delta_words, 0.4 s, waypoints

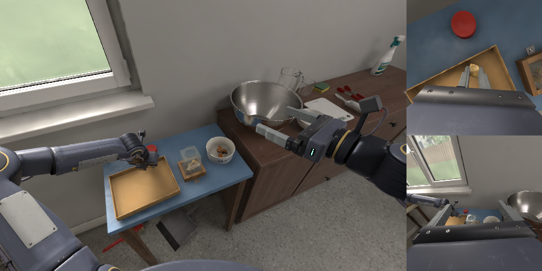R 174 280 332, -64 16 75, 76 8 64, 110. L -234 668 483, 2 94 33, 100 0 -7, 19. Base. Camera 707, 0 71 71, 100 0 0

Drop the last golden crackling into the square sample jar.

R right 0 L up 15 tipaway 0 close 10 B500500500
